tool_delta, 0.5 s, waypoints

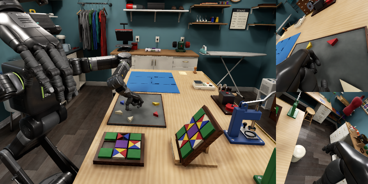R -175 122 335, 0 100 0, 91 0 -42, 96, tips 15 -12 123, 21 106 124, 4 106 125, -13 107 122, -28 104 102. L -12 495 972, 4 100 2, -84 5 -55, 24, tips 16 -20 107, 17 -74 107, 6 -44 74, -10 -40 66, -21 -39 59. Camera 540, 1 36 93, 100 -2 0

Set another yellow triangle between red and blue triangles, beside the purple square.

R501500500 L308416503500497451501t500500500i500500500m500500500r500500500l500500500
